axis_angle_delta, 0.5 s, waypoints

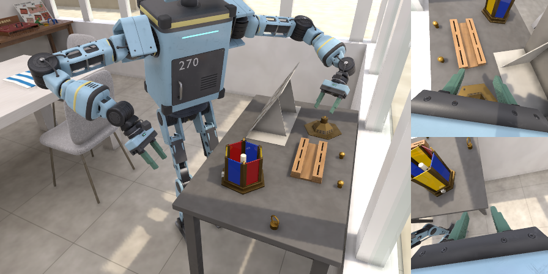R 382 -346 175, 47 35 -81, 59 -81 -1, 50. L 436 445 160, 11 -66 -75, -99 -17 0, 65. Base. Camera 1179 -611 806, -72 42 -55, 52 85 -4

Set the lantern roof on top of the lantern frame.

right position: 0.0 0.0 0.0
left position: -3.5 7.4 -5.8; rotation: -0.03 -0.05 1.00 3.1
base: 0.0 0.0 0.0
